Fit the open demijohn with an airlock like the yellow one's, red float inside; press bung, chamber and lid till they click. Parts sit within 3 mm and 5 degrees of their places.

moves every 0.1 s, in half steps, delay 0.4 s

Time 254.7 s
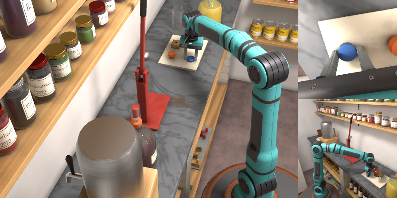C544 R543816643500600500403500526041

hold
R499474491
R498450480
R497426451500504500500
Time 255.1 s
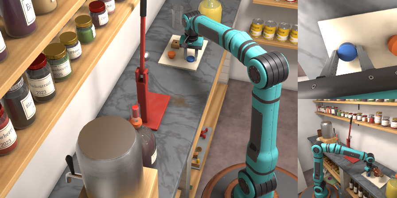C544 R543816643500600500403500526041

R494414420
R488414393500506500500
R485416377
R481424370
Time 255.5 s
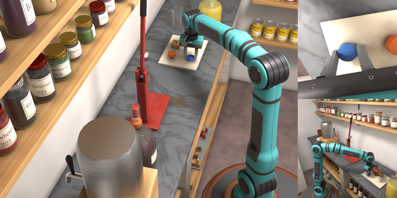C544 R543810640500600500403500526041

R480428366
R479432363
R479432361
R477434360
